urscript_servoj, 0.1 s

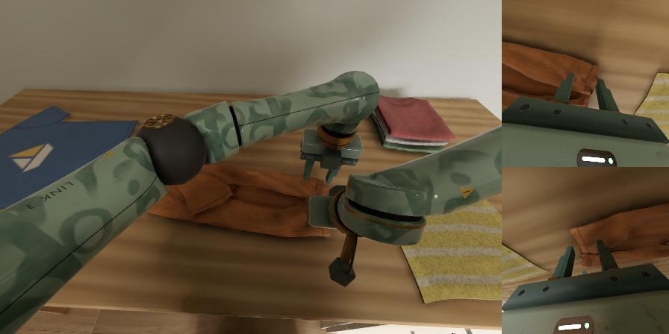R joints 120 34 -120 143 -146 89 -90, 397 -136 850, 37 0 -93, 5 100 2, 42. L joints 92 -17 -81 55 112 -115 -78, 511 -140 851, 0 0 -100, -12 -99 0, 42. Torso joints 221. Base. Head 3 50. Camera 196 4 1250, 64 3 -77, 5 -100 0
servoj([2.0868, 0.6002, -2.0914, 2.4930, -2.5471, 1.5521, -1.5634]) # right
rq_move(158) # right
servoj([1.6113, -0.3013, -1.4085, 0.9550, 1.9581, -2.0122, -1.3582]) # left
rq_move(158) # left
set_torso([0.221])
set_base([0.000, 0.000, 0.0000])
set_head([0.0539, 0.8714])

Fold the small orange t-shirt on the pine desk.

servoj([2.0637, 0.5867, -2.1053, 2.4841, -2.5773, 1.5501, -1.5468]) # right
servoj([1.5925, -0.3088, -1.4130, 0.9363, 1.9307, -1.9915, -1.3785]) # left
set_head([0.0535, 0.8729])
